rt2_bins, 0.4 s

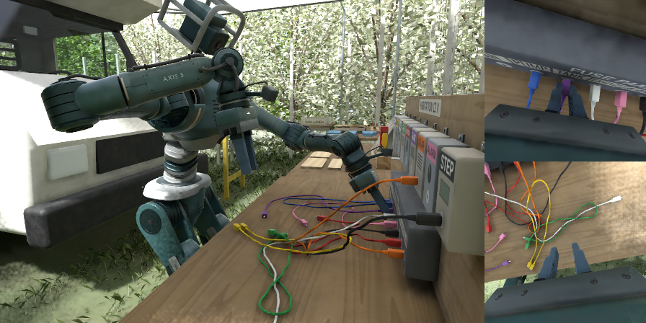R 325 -382 233, 22 0 -98, -1 -100 -1, 28. L 614 -51 64, 54 -1 -84, -1 -100 0, 14. Base. Camera 540 -1019 368, -33 93 -18, 94 34 -2

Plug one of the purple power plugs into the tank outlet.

0 128 128 128 128 128 128 191 129 128 130 129 141 129 255 128 128 128
